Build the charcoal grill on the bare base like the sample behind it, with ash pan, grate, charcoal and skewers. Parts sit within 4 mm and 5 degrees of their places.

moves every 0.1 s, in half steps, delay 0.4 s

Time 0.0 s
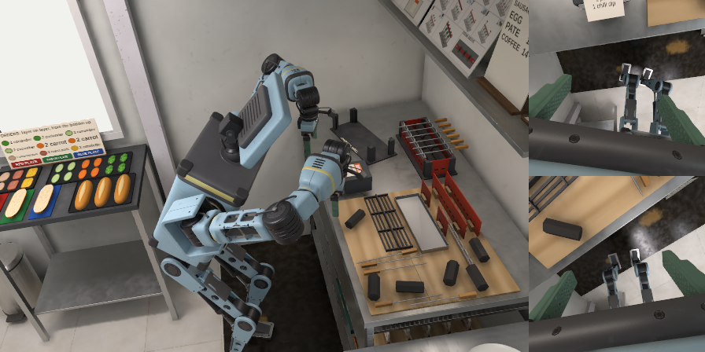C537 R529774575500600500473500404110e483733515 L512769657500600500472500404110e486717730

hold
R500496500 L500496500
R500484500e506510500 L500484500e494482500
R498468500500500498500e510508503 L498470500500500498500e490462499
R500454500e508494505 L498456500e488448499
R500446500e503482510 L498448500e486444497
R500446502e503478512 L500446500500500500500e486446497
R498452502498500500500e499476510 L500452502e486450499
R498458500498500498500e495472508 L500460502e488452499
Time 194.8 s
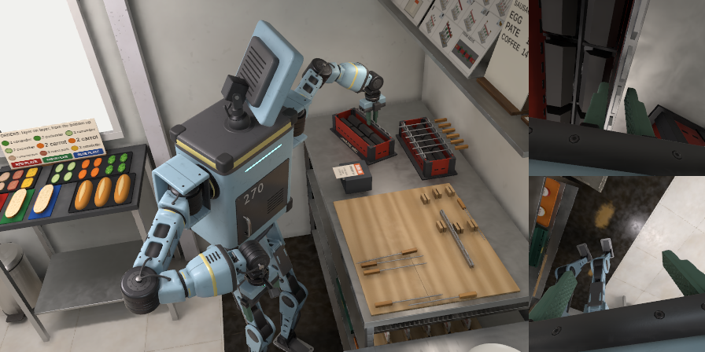C537 R461796492500600500433500426110e390733463 L589807746500600500593500538022e526721715

hold
hold
hold
B500500499
B500500491
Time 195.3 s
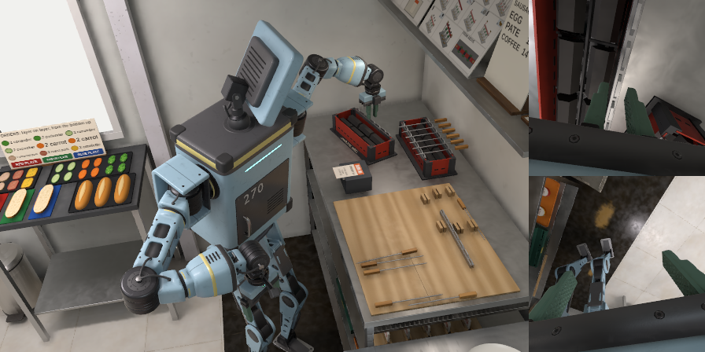C537 R461796492500600500433500426110e390733463 L589799746500600500593500538022e523716716

B500499477
B500499461
B499499447
B499499437
L500500500 B499498431
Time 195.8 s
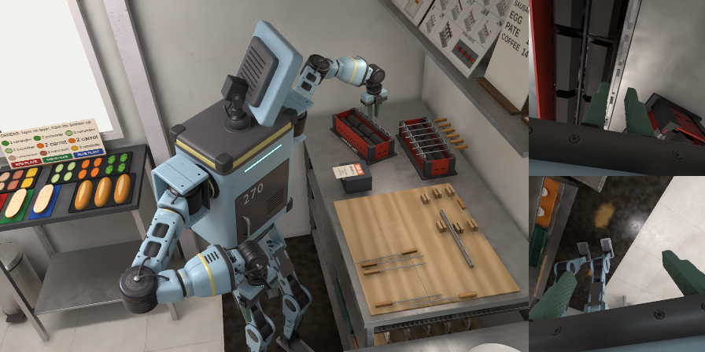C537 R460796492500600500432500427110e389733464 L592799743500600500593500536022e524716715

B499498431
B499498434
B500499441
B500499451
B500499465
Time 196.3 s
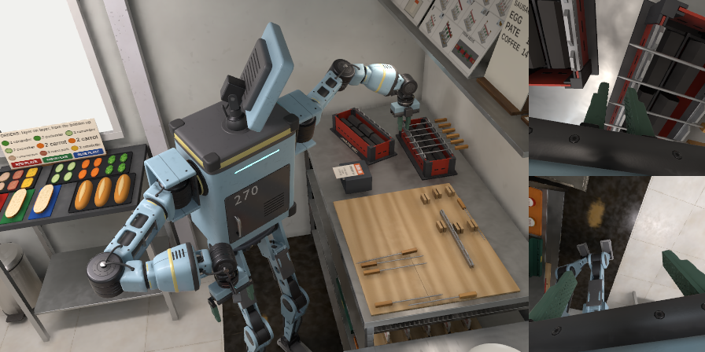C537 R437796492500600500417500444110e364733479 L620799709500600500599500515022e547716698

B500500482
hold
hold
hold
hold
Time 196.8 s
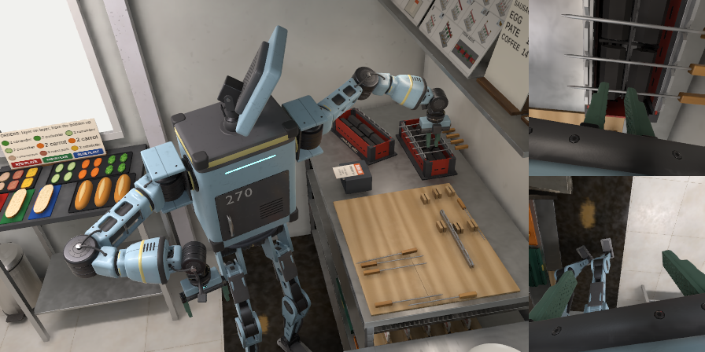C537 R418796496500600500409500460110e342733498 L638799676500600500600500497022e565716676

L500498498500502500500
L499488488500512500500
L498478478500526500500
L494484462500544500500
L493496453500556502503
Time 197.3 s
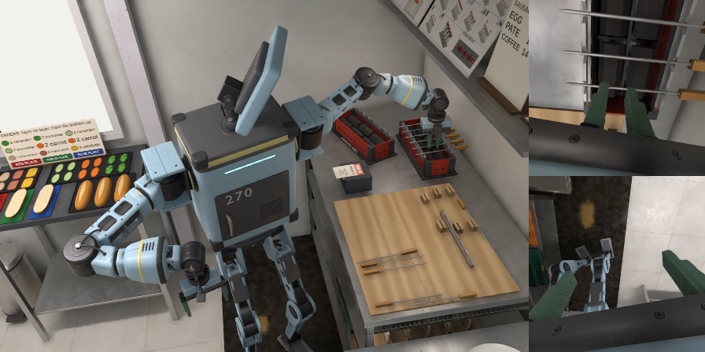C537 R418796496500600500409500460110e342733499 L638798676500600500600500496022e566716675

L494504444500564502500
L494508442500568500500
L493510440498568500500
L491512441498570502500
L491512441500570502500
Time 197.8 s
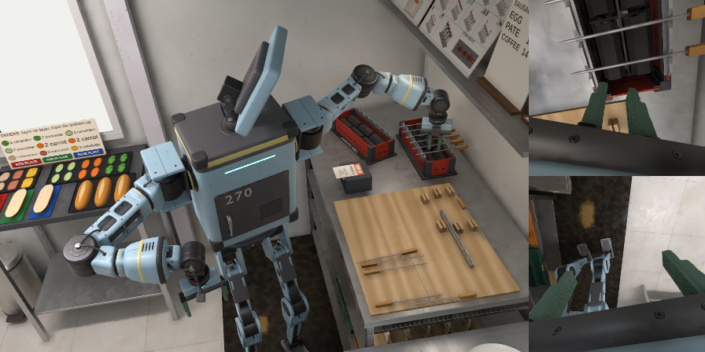C537 R418796496500600500409500460110e342733499 L637796665500600501590501456025e565714676

L493512440500570500500
L493512440500570500500
L491512441500570502500e511512491
L491512441500568502500
L491512441498570500503
